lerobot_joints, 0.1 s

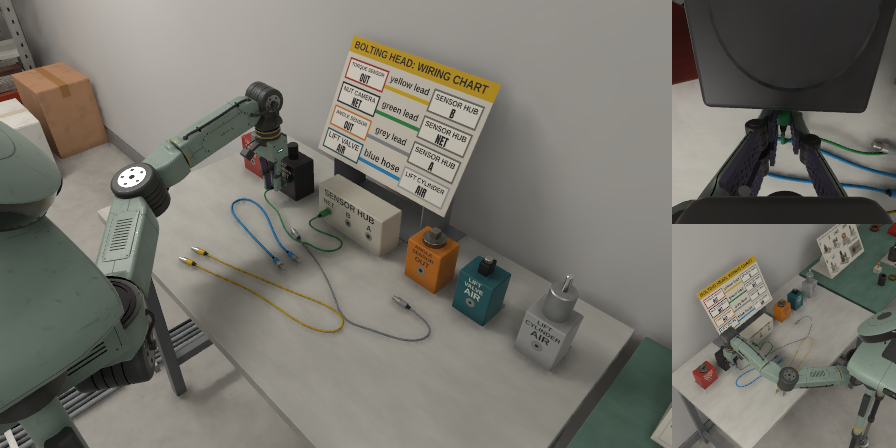R joints -55 100 79 59 -93 -102 -3, 817 274 59, 4 1 -100, -5 -100 -1, 13. Torso joints 577. Base. Camera 92 -593 801, 59 52 -62, 67 -74 1
{"j1.pos": -55.3, "j2.pos": 100.0, "j3.pos": 79.5, "j4.pos": 59.4, "j5.pos": -92.8, "j6.pos": -101.6, "j7.pos": -2.6, "grip.pos": 11, "t1.pos": 577.2, "forward.pos": 0.0, "left.pos": 0.0, "turn_left.pos": 0.0}

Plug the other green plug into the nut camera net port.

{"j1.pos": -54.3, "j2.pos": 100.1, "j3.pos": 79.5, "j4.pos": 57.9, "j5.pos": -92.5, "j6.pos": -101.4, "j7.pos": -2.0, "grip.pos": 0, "t1.pos": 577.3, "forward.pos": -0.1, "left.pos": 0.0, "turn_left.pos": 0.0}
